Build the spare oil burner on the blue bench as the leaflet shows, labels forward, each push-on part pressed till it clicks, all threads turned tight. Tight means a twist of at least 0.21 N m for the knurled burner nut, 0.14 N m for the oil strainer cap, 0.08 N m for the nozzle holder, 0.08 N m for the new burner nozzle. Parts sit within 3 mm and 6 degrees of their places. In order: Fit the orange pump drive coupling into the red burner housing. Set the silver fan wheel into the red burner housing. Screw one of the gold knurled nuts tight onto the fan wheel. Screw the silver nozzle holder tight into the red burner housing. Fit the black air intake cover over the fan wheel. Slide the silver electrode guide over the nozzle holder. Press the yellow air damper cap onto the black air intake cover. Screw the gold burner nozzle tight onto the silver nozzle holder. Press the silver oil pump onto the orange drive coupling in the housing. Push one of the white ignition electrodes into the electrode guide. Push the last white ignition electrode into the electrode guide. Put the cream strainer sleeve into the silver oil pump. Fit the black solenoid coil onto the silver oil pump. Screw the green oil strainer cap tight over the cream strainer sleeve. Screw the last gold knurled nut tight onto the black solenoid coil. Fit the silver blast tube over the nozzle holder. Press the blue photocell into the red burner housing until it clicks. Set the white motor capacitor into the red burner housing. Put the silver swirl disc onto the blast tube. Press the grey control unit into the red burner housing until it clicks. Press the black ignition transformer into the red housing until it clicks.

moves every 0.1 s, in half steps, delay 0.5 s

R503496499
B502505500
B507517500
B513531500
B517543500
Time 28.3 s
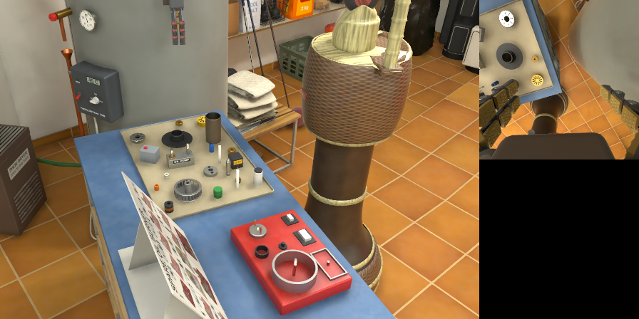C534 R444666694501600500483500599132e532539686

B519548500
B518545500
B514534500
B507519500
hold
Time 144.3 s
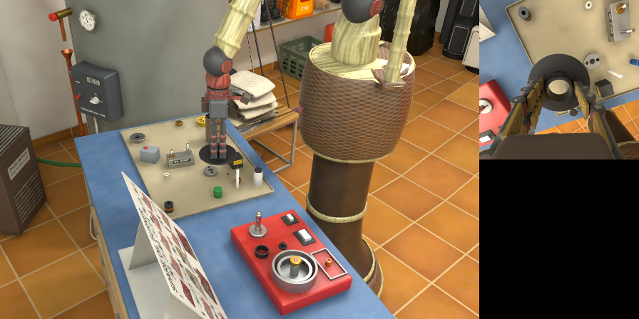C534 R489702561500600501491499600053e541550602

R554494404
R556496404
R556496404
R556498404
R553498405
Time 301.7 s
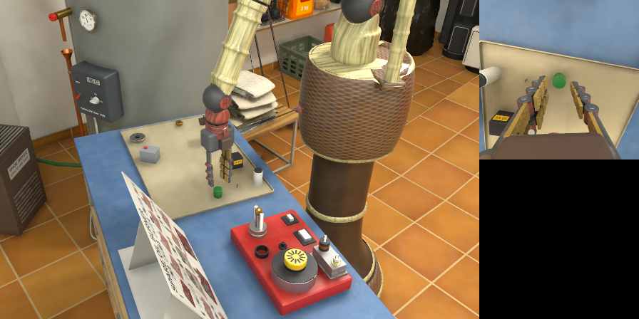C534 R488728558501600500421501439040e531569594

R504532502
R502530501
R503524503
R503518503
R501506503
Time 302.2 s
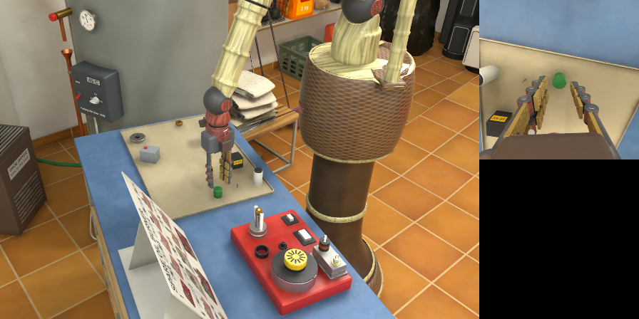C534 R488729558500600500421500438040e531570594

hold
hold
R504496502500500500476
Re486506492
hold
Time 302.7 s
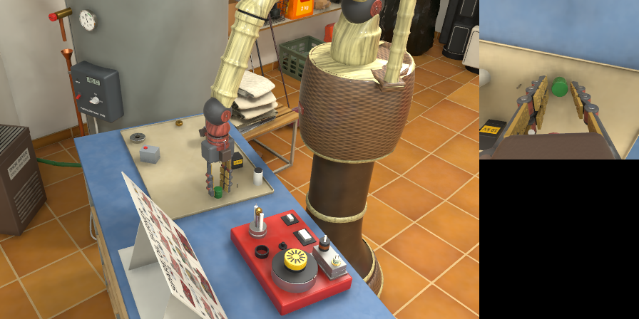C534 R488737558500600501421501438040e529577592

R501498503
hold
hold
hold
hold
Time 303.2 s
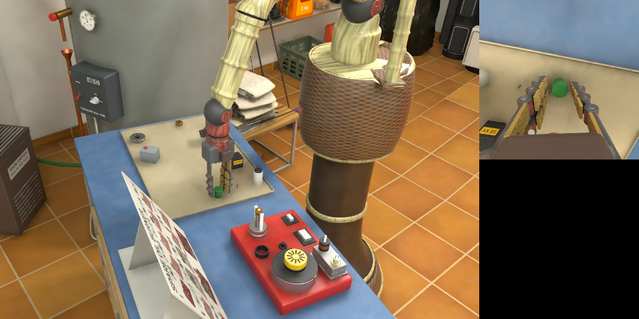C534 R488738558500600500421500438040e529577591

hold
hold
hold
hold
hold
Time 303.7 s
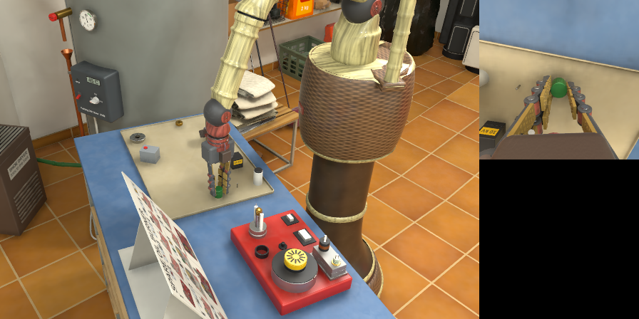C534 R488738558500600501421501438026e528577591

hold
R501474503
R501450503
R502422501
R507410499500498500500
R519408482500488500500
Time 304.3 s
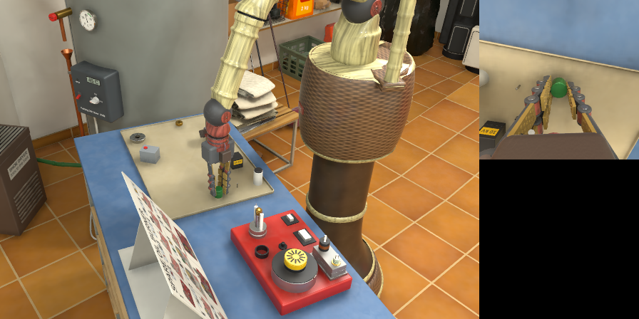C534 R488738558500600501421501438025e528577591

R534418467501476498500
R545436452501468498500
R549450447500462500500
R551462446500462500500
R552464444498462499500
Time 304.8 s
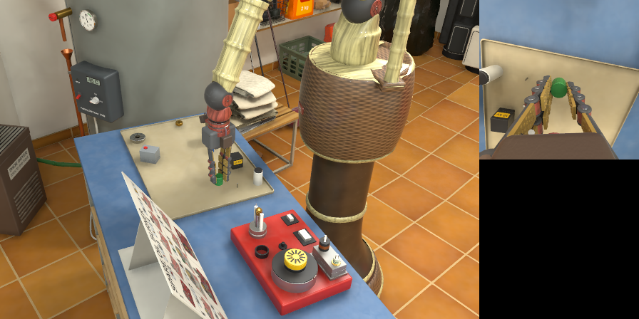C534 R489723558500600500422500437025e532566594

R554468445499462497500
R553470442500460500500
R555474443500460500500
R556476441500462500500
R556478441498462499500
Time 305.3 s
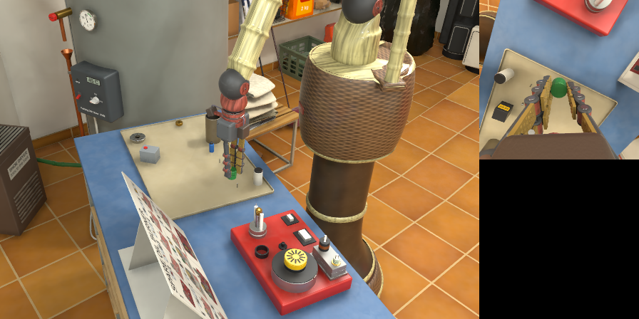C534 R500709545499600501444500417025e543556591

R556480441498462499500
R555480443499462497500
R555480443501462498500
R556482441500462500500
R558486440498462499500
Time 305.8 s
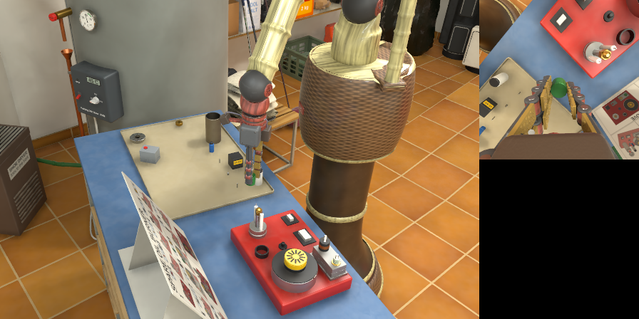C534 R514703529499600501475501403025e553553585

R557486442498462499500
R556486441498460499500
R556488441498460499500
R556490441500462500500
R558492440500462500500
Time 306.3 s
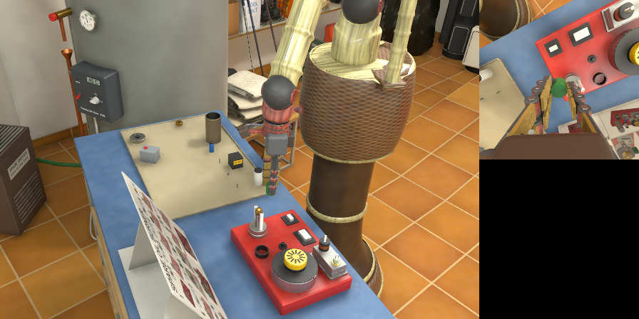C534 R528699514500600501509501400025e562553579

R556492439498462499500
R557496442498462499500
R556498441498462499500
R556500441498462499500
R557506442500462500500
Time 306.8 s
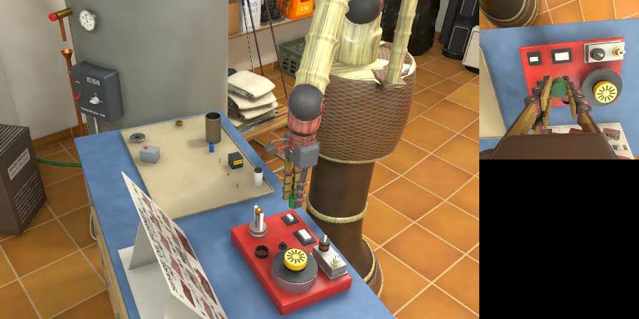C534 R542697498500600501543501410025e570556571

R558514440498462499500
R556524441498466499500
R542538457498476499500
R526546474498486499500
R512546492
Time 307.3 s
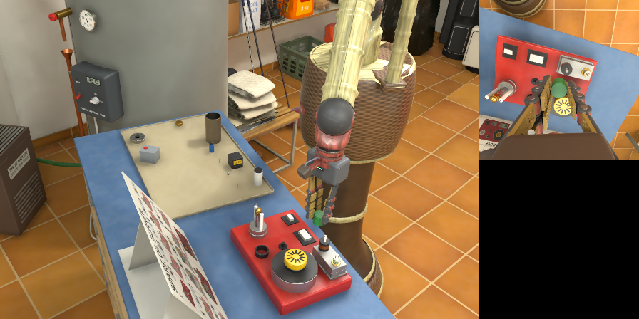C534 R556698482500600501571501429025e578562563

R504536500
R502518505
hold
hold
R502510501
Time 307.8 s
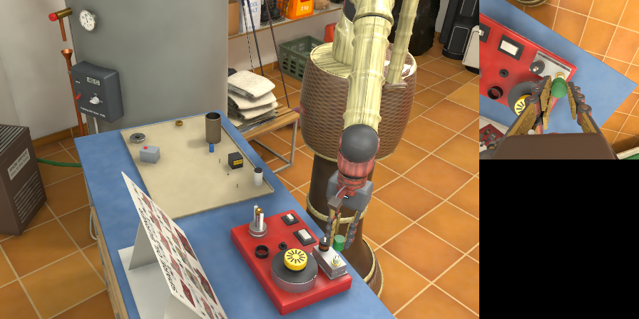C534 R567707470500600501585501447025e583574555

R502524501
R501526503
R501516503
R501506503
R502504505
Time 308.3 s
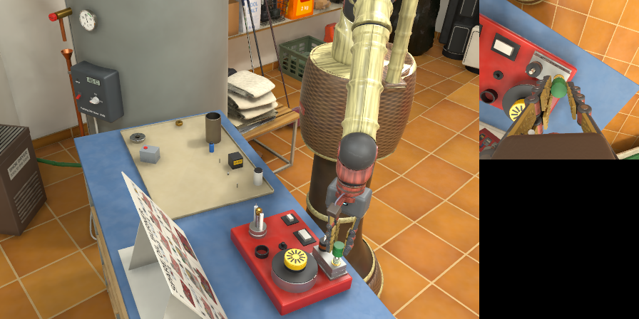C534 R567711470500600500585500447025e583578554

R502504505
R502508505
hold
hold
R502504505501500498500
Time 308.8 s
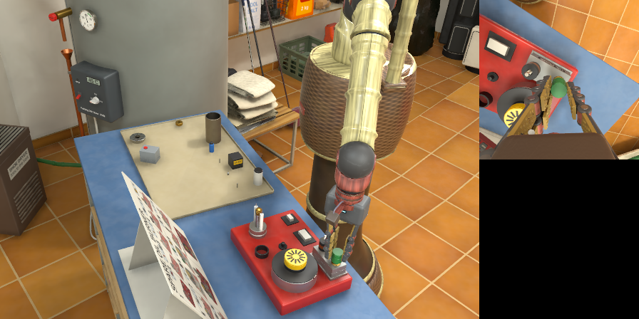C534 R567716470500600500585500447025e583581552

R502500505
R502498505501500498500
hold
R500498504
hold
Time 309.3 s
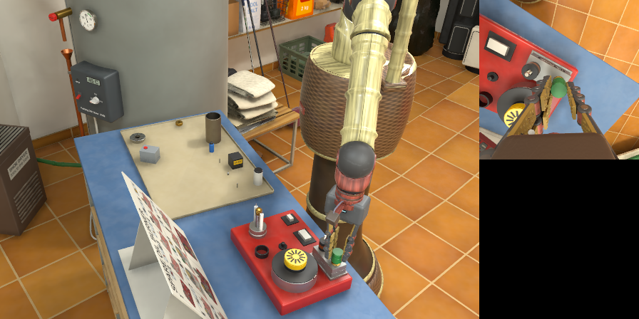C534 R567716470500600500585500447025e583582552

hold
R501500503
hold
R504500502
R506500502
R505500504
R506500507
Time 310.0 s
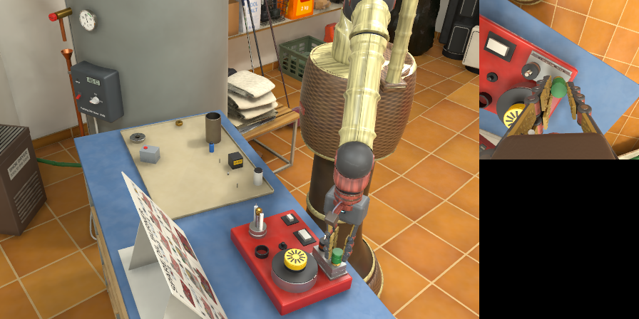C534 R567716470501600501585499447025e583582552

hold
R503500508
R501498507
R499498506
R498496504
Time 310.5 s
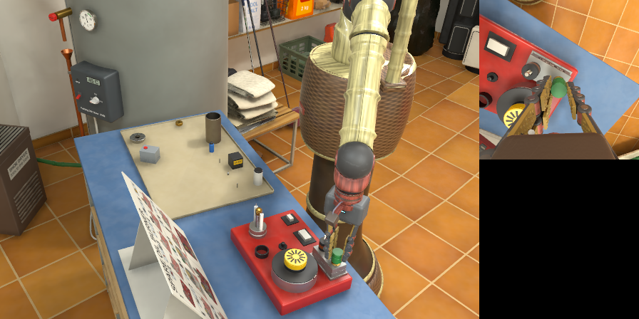C534 R567716470501600501585499447025e583582552

R499500502
R502502501
R504502502
hold
hold
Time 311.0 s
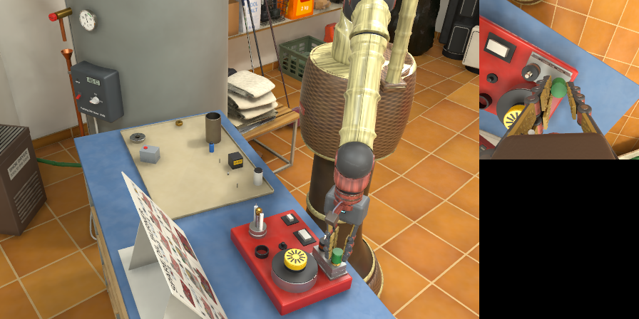C534 R567717470501600501585499447025e583582552

R501498503498546499500
R501498503498590499500
R501498503500614500500
R501498503498616499500
R501498503498618499500
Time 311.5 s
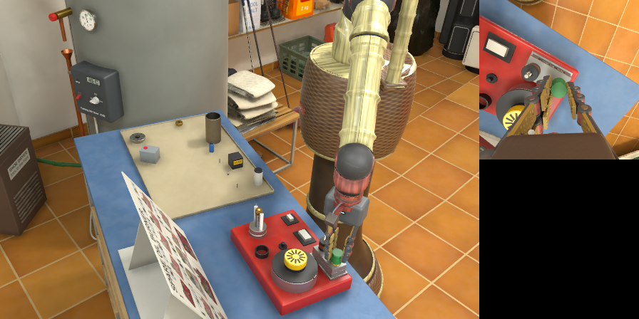C534 R567717470501600501585499447025e583583552

R501498503498618499500
R501498503498616499500
R501498503500616500500
R500498504500616500500
R500498504498616499500
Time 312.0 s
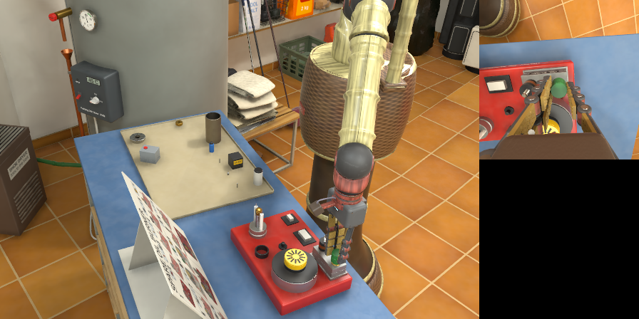C534 R567717470501600500530499405025e582582552

R502498505500616500500
R502498505500616500500
R502498505500616500500
R502498505500616500500
R502498505500616500500
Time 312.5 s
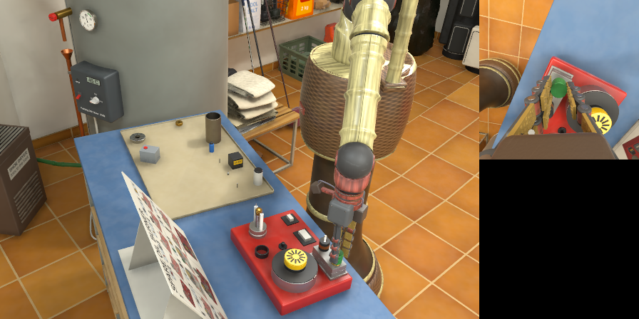C534 R567717470500600499434500425025e583582552

R502498505500616500500
R503498503500616500500
R503498503500616500500
R503498503500616500500
R503498503500616500500
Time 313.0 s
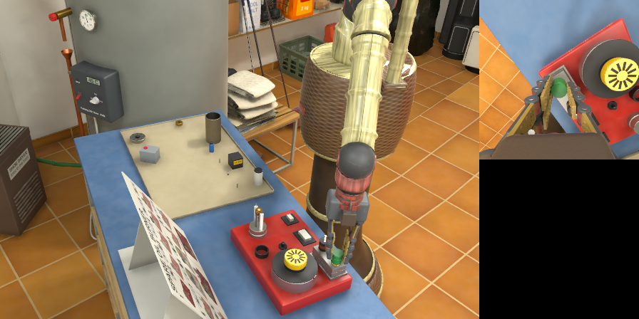C534 R567717470499600499401499517025e583581553

R503498503500616500500
R503498503500616500500
R503498503500616500500
R503498503500616500500
R503498503500616500500
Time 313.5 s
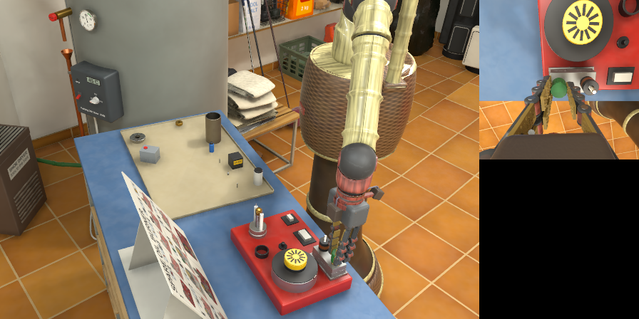C534 R567717470499600501463499593025e584582552

R503498503500616500500
R503498503500616500500
R503498503500608500500
R503498503498572499500
hold
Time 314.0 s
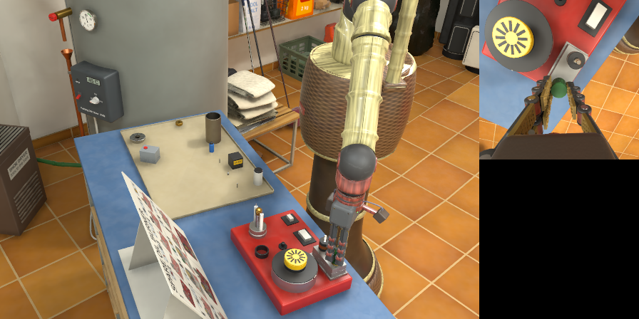C534 R567718470499600502560499580025e583583552

hold
hold
R503498503500500500510
hold
hold
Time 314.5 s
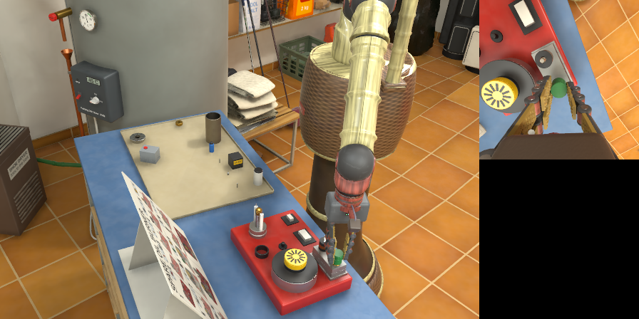C534 R567718470501600501600499502025e583583552

hold
hold
R502496501
hold
hold
R501494503500474500500
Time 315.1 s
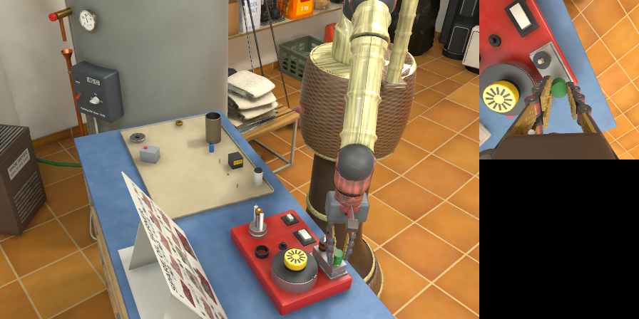C534 R567718470500600501600500499025e583583552

R501494503500430500500
R503494503500396500500
R503496503500384500500
R503496503500382500500
R503496503500382500500
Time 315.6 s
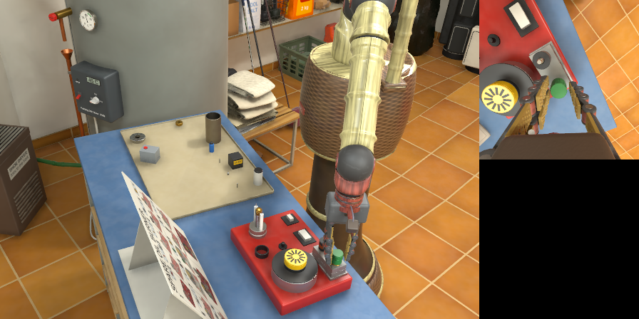C534 R567718470501600502600499500035e583583552

R500494504500382500500
R500494504500382500500
R500496504500384500500
R503496503500384500500
R501496503500382500500
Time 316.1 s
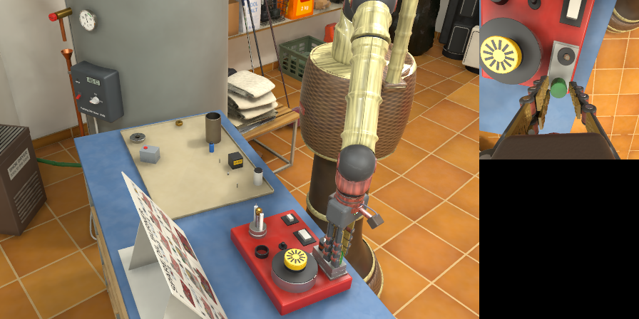C534 R567718470500600502568499573035e583583552

R501496503500382500500
R500498504500382500500
R501496503500382500500
R501496503500382500500
R501496503500382500500
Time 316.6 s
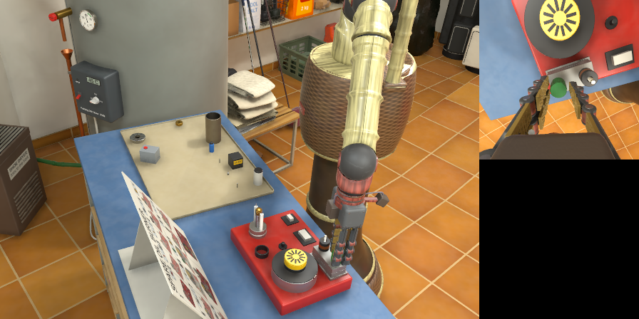C534 R567718471499600501472499596035e584582552

R501496503500382500500
R501496503500382500500
R501496503498382499500
R503496503498384499500
R501496503499384502500
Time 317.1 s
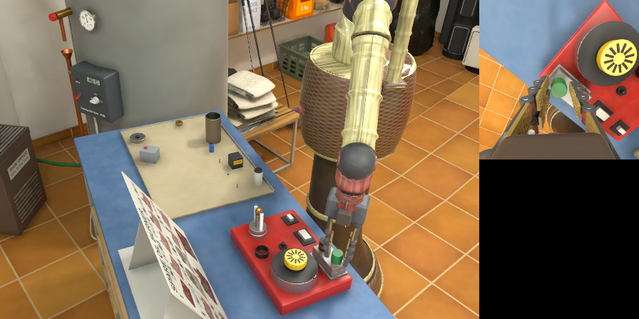C534 R567718470499600500403499524035e583582553

R501496503499382502500
R504496502500382500500
R504496502500382500500
R501496503500382500500
R501496503498382499500
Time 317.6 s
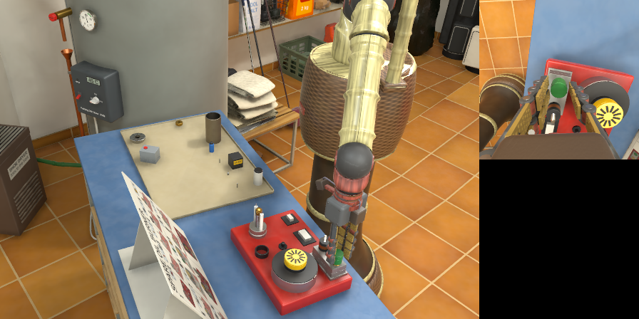C534 R567718470501600499430500429035e583582553

R501494503498382499500
R503496503499382502500
R503496503499408502500
R503496503500452500500
hold
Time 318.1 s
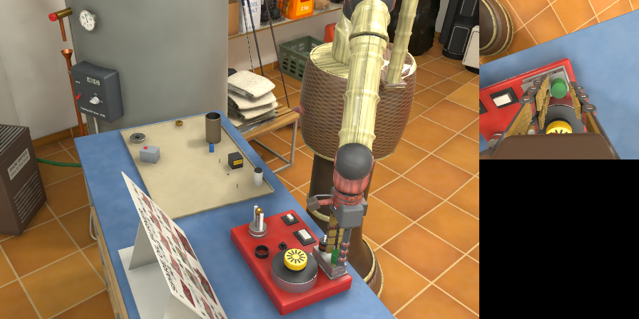C534 R567718470502600500526500403035e582583552

R501496503500498500500
R503496503500500500488
R503496503
hold
hold
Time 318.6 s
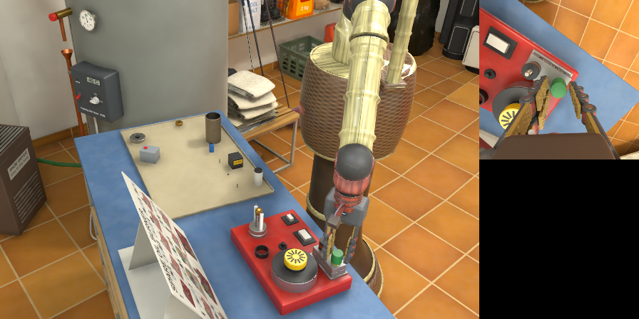C534 R567718470501600501589499454035e583583552

hold
hold
R503496503500500500495
hold
R503496503500524500500
R503496503500568500500
